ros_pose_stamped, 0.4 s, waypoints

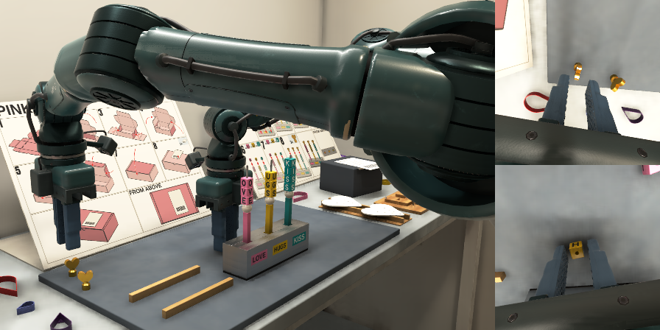R 507 22 29, 0 0 -100, 15 -99 0, 25. L 615 261 75, 1 -1 -100, -99 13 -2, 21. Base. Camera -101 686 370, 63 -75 -22, -76 -65 1
right_pose: {position: {x: 0.5071, y: 0.0222, z: 0.0291}, orientation: {x: -0.997, y: -0.076, z: 0.001, w: 0.001}}
right_gripper: {position: 0.0250}
left_pose: {position: {x: 0.6147, y: 0.2610, z: 0.0749}, orientation: {x: -0.658, y: 0.753, z: -0.007, w: 0.004}}
left_gripper: {position: 0.0210}
base: {forward: 0.0000, left: 0.0000, turn_left: 0.000}

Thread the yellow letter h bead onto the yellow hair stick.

right_pose: {position: {x: 0.5072, y: 0.0221, z: 0.0257}, orientation: {x: -0.997, y: -0.081, z: 0.001, w: 0.000}}
right_gripper: {position: 0.0100}
left_pose: {position: {x: 0.6148, y: 0.2610, z: 0.0751}, orientation: {x: -0.658, y: 0.753, z: -0.007, w: 0.002}}
base: {forward: -0.0003, left: -0.0001, turn_left: 0.000}
